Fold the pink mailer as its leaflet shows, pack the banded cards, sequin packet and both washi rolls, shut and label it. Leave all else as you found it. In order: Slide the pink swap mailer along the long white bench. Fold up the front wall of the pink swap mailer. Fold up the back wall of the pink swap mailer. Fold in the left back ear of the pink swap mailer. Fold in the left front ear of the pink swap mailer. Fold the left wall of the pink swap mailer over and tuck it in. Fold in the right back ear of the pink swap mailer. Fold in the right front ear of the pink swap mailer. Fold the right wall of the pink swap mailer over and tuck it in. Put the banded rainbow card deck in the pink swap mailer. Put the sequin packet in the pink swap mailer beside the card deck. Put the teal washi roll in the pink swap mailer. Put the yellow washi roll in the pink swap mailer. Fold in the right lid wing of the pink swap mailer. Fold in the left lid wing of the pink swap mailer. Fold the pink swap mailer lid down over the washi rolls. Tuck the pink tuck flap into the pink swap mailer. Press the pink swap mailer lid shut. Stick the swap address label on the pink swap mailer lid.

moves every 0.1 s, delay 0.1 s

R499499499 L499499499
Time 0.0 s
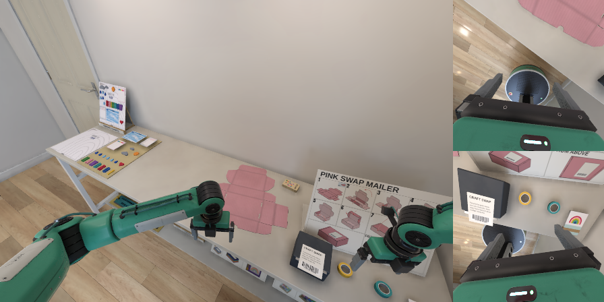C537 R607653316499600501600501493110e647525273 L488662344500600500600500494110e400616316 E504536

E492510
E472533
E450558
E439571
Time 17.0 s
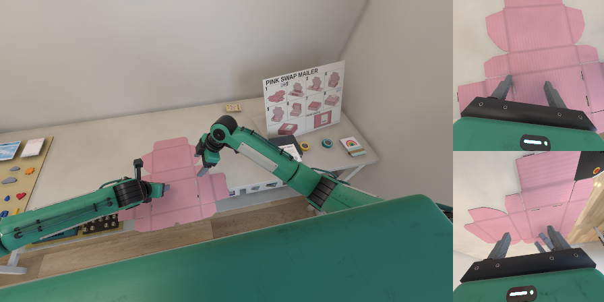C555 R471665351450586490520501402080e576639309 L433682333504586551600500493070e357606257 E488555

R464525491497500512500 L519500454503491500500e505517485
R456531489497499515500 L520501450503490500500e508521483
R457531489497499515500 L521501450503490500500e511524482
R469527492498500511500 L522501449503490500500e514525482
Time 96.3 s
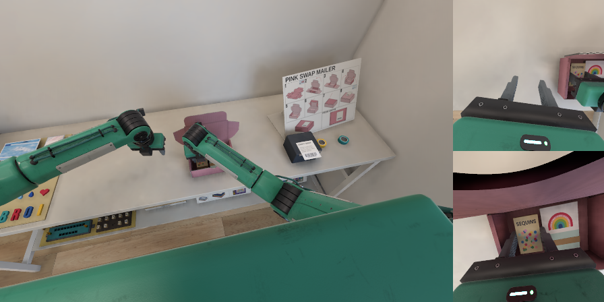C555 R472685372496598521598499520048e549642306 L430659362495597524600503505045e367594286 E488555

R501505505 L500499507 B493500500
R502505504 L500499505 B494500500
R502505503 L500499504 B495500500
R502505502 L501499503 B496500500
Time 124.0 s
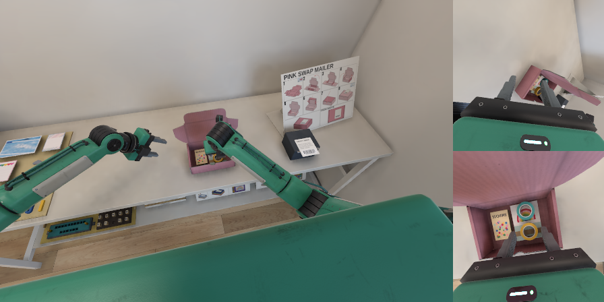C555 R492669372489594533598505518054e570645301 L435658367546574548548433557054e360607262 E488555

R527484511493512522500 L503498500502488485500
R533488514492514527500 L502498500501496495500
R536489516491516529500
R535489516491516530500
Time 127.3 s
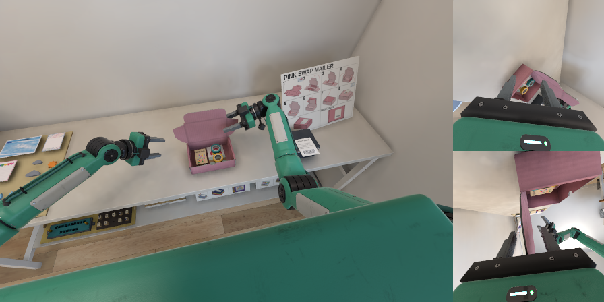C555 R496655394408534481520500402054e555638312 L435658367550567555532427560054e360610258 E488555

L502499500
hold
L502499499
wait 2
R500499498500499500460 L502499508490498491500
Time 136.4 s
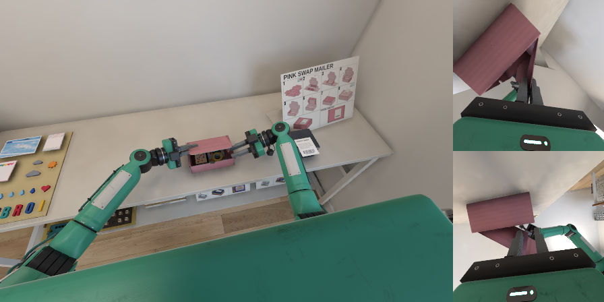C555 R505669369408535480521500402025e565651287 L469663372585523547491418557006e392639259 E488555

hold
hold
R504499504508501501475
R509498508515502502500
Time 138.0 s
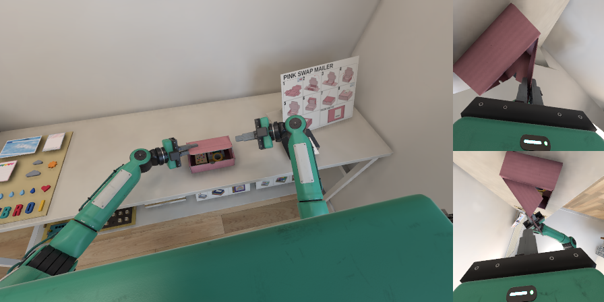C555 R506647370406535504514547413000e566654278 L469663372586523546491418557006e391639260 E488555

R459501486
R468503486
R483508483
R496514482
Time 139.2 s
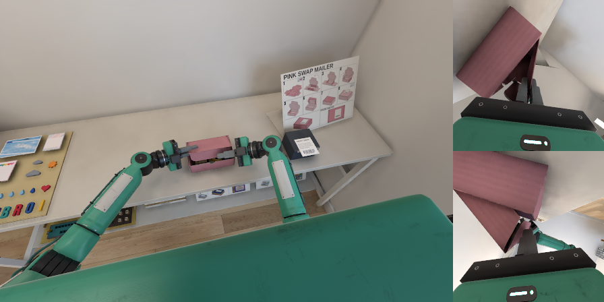C555 R492667364406534504514547413000e560656270 L469665372585520549493413548006e394642257 E488555

R501508500 L502503495509501501500
R502506497 L502505494510501501500
R502503496 L502506495510501502500
R501501497 L502506495509501502500
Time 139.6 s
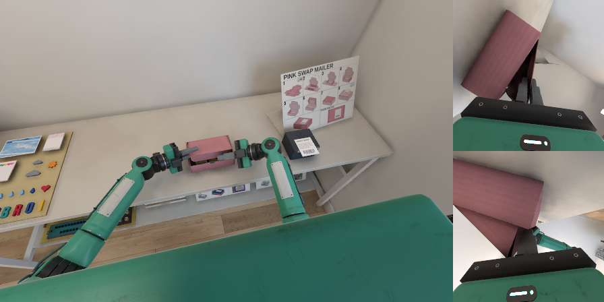C555 R492671363406534504514547413000e560656269 L470667371585515551495407536006e399645254 E488555

R501503497 L502505496507501502500
R501507497 L501504497504500501500
R501506497
hold
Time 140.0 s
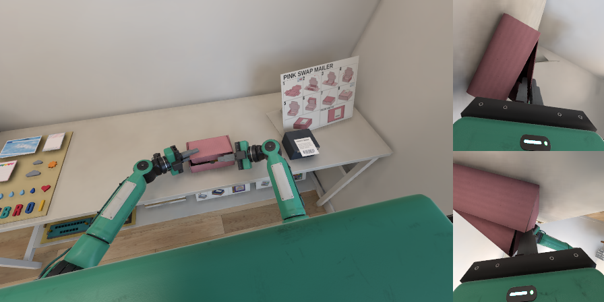C555 R492672363406534504513548413000e560656269 L470668370584513552497404529006e401646253 E488555

hold
hold
L500499499500500500500
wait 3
L500499500500500500510
hold
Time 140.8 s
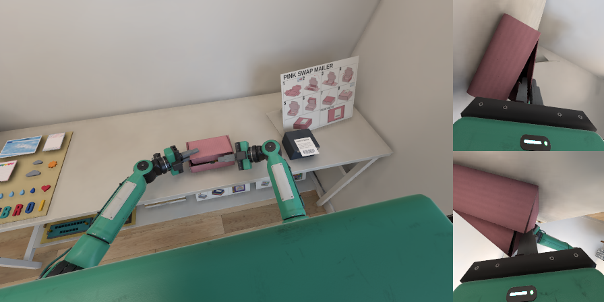C555 R492672363406533504513548413000e560656269 L470668370584513552497404529006e401646253 E488555

hold
L501499499
hold
R500505498
hold
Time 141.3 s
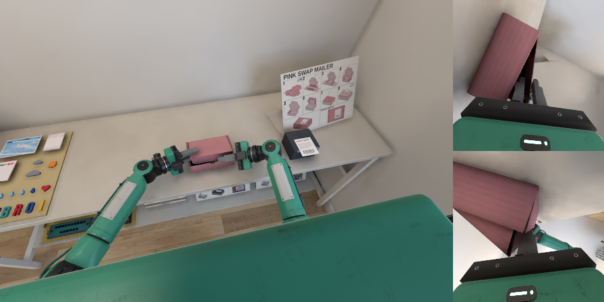C555 R492672363406533504513548413000e560656269 L470668370584513552497404529017e401646253 E488555

hold
L499498498
L489496491500501500500
L475495484
R500505498 L467494480499500500500
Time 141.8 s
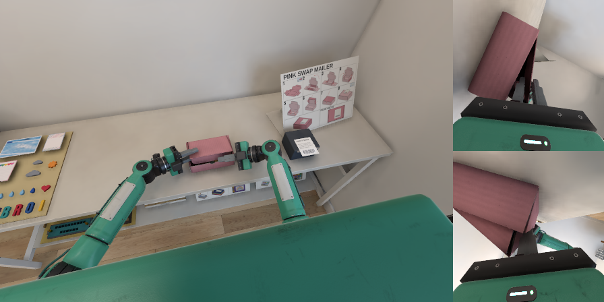C555 R492672363406533504513548413000e560656269 L467667368585513551497404529017e397646249 E488555

L469494481498499500500
L478492489491497500500
L490490497482495500500
L495487503475493501500e459469516
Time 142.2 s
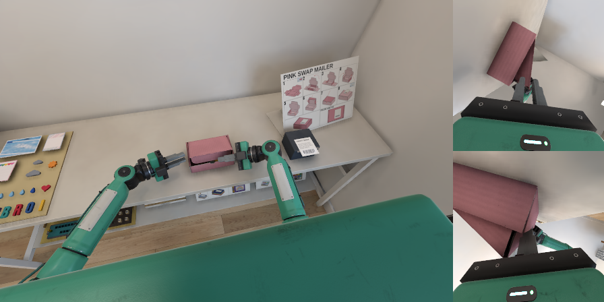C555 R492672363406533504513548413000e560656269 L456664362583519553496408539016e386641244 E488555

L497486504471492501500e457462525
L498485504469491502500e463460531
L501485503468491502500
L511487506473492503500
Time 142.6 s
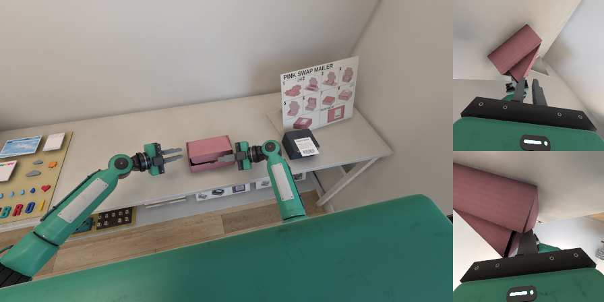C555 R492672363406533504513548413000e560656269 L455658364576542549491432573016e370624256 E488555

L526493509482495505500
L541497512490498507500
L548500513495499508500
L544503511498500507500
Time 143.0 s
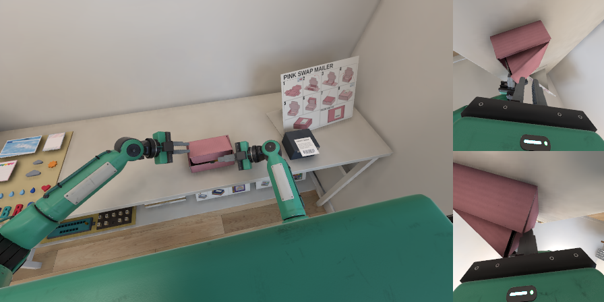C555 R492672363406533504513548413000e560656269 L467656368569559542490450586016e377623272 E488555

L532506507499500506500
L518513502
L509521497
R500501497 L502518496
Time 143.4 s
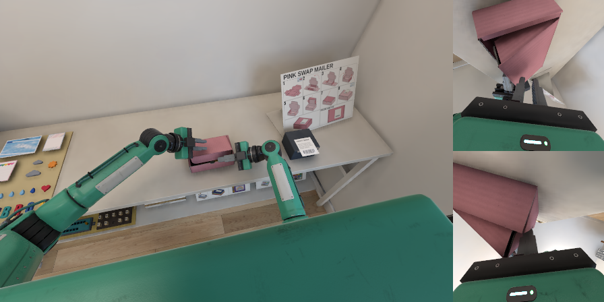C555 R492672362406533504513548413000e560656268 L479661371565564541493451587016e385626276 E488555

R501496496 L501508497500500501500
R505491491
R512486485 L500501499
R521484487 L500504498
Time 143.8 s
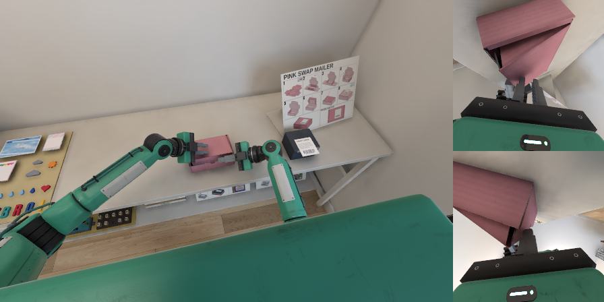C555 R494670360406534504514547413000e562657265 L479664370564565541494451587016e385627275 E488555

R528484494 L501510497e501500500
R536482502 L501514497
R542480506 L501514497
R533484505 L501513497
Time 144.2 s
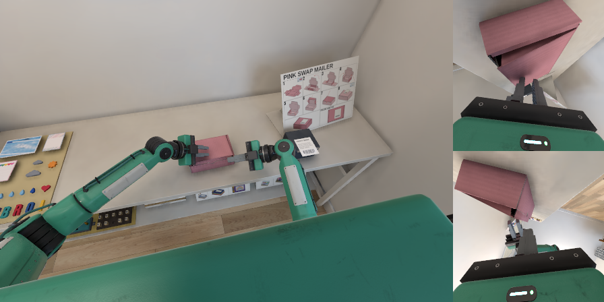C555 R507663358406535504514547413000e571656265 L479669369564564541494451587016e386628275 E488555

R514493501 L501512497
L500508498
hold
R500500500
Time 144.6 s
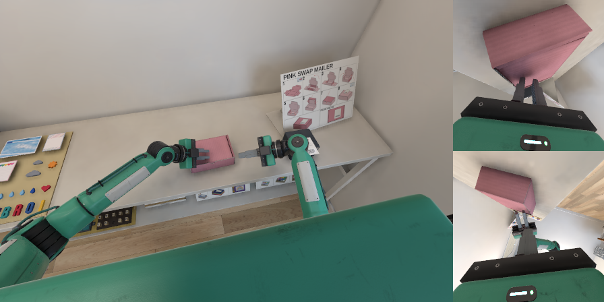C555 R513660360406534504514547413000e573656266 L480672369565564542493450586016e386629274 E488555

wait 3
R500499499
hold
hold
R520491504511504498530
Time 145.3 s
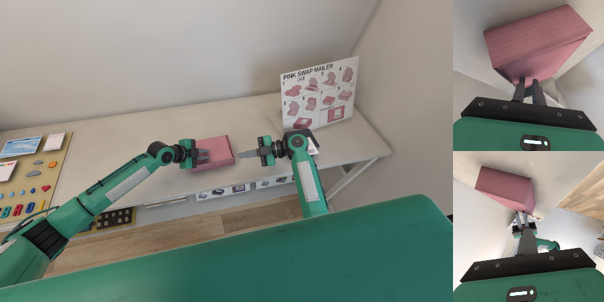C555 R513660360406534504514547413000e573656266 L480672369565564542493450587016e386629274 E488555

R541483507521509496500
R552481505523510495500e518499477
R552484501521508496500e515499478
R553489498518507496500
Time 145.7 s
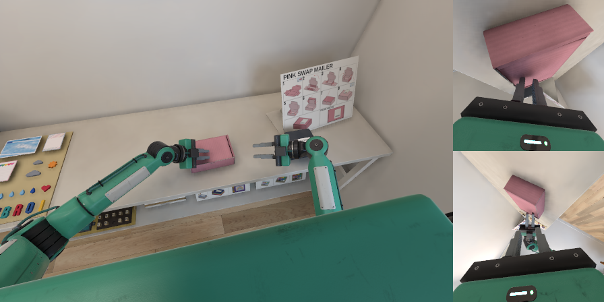C555 R533653362410536527508571430030e580655257 L479672369565564542493450587016e386629274 E488555

R552493495514506497500
R551494493512505498500
R553495492512505498500
R552495492512505498500e510496483
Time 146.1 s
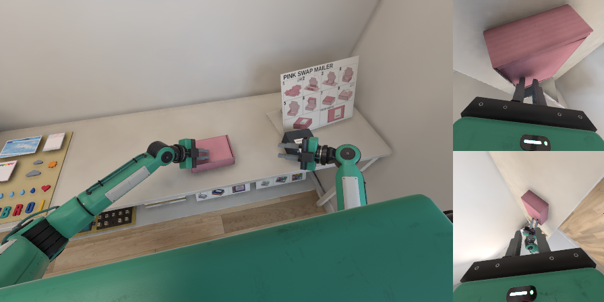C555 R556650359415533541506583445030e588653248 L479672369565564542493450587016e386629274 E488555

R552495492512505498500
R552496492512505498500
R552496492511505497500
R547496492510504497500
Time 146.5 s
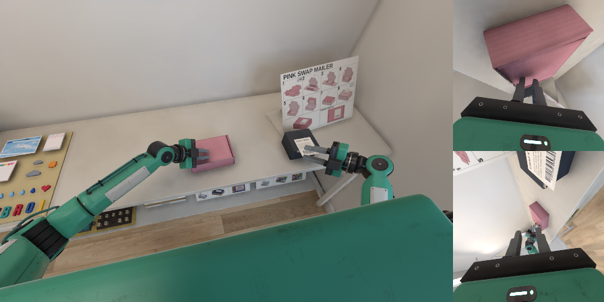C555 R578648356419528552506592460030e592651241 L479672369565564542493450587016e386629274 E488555

R540496493509504498500
R528497495507503499500
R516497497504502499500
R506498499
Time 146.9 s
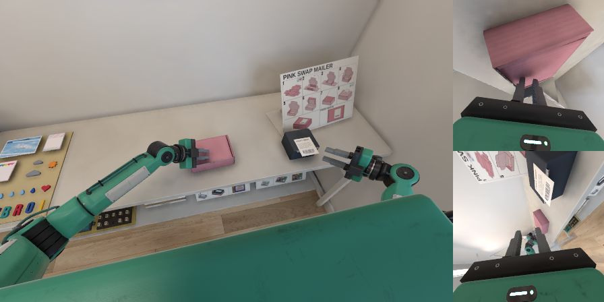C555 R591647354422524558506595470030e594650239 L479672369565564542493450587016e386629274 E488555

hold
hold
R500499499
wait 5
R498500500
hold
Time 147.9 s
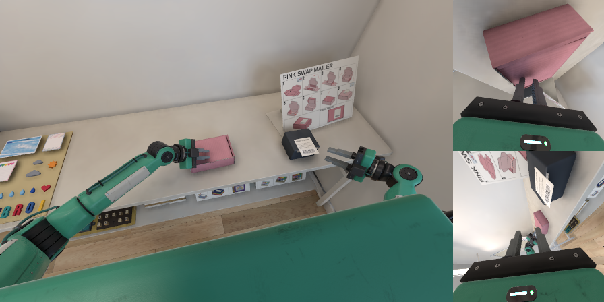C555 R592647354422524558506595470030e595650239 L479672369565564542493450587016e386629274 E488555

hold
hold
R499518505505499501500e489505508 L498489501497499501484
R498537511509499502500 L496475504493498501500
R497544515510499503500 L495472510490496501500
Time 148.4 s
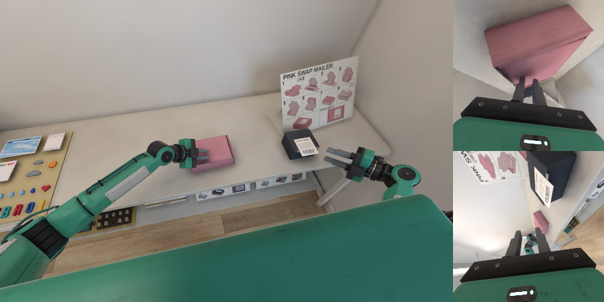C555 R592653356422520559506596474030e591652242 L479669369564566540493453588002e385627277 E488555

R497541515510499502500 L494480512486495502500
R496529516508500501500 L493486513484494502500
R495517519505500501500 L492487513484494501500
R495507521503500500500 L493487512484494501500
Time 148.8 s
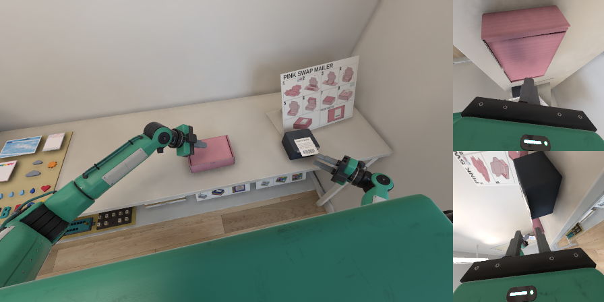C555 R590668362421510560503599487030e587654251 L476661375560574530486472595000e388621285 E488555

R495502521502500500500 L493488512484494502500
R497500513 L493488511484495502500e510483524
L493488510486495501500e509483522
L496491506491497501500
